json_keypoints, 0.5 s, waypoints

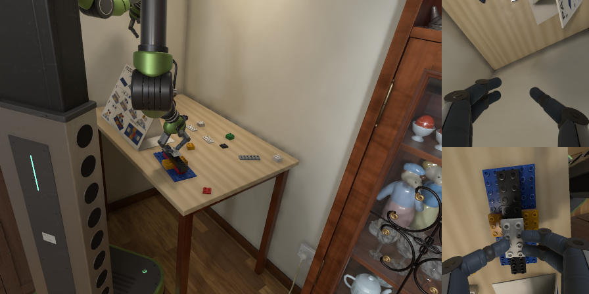R 294 -198 68, 0 -1 -100, -74 67 0, 15, tips 0 -16 129, 12 16 130, -12 16 130. L 782 205 403, 37 1 -93, -35 93 -13, 44, tips 0 31 145, 12 -30 147, -12 -30 147. Base. Camera -706 -623 698, 85 20 -48, 28 -95 11
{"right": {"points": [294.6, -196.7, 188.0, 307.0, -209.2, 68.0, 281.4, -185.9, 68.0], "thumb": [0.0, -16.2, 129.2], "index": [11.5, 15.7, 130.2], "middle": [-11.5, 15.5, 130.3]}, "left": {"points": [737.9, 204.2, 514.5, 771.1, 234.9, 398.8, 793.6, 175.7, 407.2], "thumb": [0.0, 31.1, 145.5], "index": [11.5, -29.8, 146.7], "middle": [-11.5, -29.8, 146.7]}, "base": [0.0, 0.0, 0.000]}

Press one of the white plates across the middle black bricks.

{"right": {"points": [292.5, -198.7, 178.1, 300.8, -204.8, 58.1, 285.7, -191.6, 58.1], "thumb": [0.0, -11.2, 127.0], "index": [11.5, 11.8, 128.5], "middle": [-11.5, 11.6, 128.4]}, "left": {"points": [736.9, 203.8, 514.3, 770.8, 234.9, 398.9, 793.4, 175.4, 407.4], "thumb": [0.0, 31.4, 145.5], "index": [11.5, -30.2, 146.8], "middle": [-11.5, -30.2, 146.8]}, "base": [-0.8, -0.3, 0.000]}
